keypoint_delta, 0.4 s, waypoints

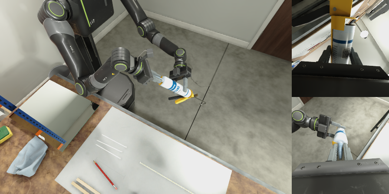R 50 563 451, 69 71 14, 21 -2 -98, 16. L 170 688 470, -8 26 -96, 71 -66 -23, 50. Camera 1612, -1 85 53, 100 1 0

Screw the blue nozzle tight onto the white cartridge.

R499500500498499513504499487 L500499501471526509528473491
